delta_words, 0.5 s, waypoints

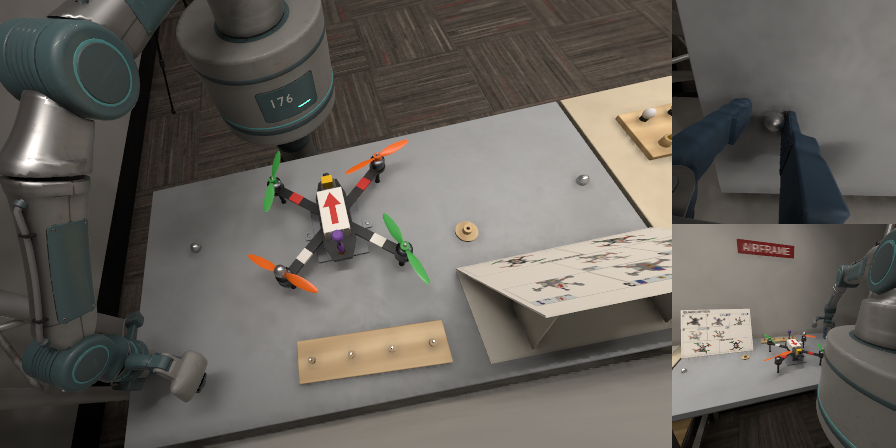R -423 672 31, 1 100 0, 100 -1 -7, 41. Base. Camera 684, -11 89 45, 99 12 0

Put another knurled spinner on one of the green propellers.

R away 1 tipaway 0 close 40 B500500500
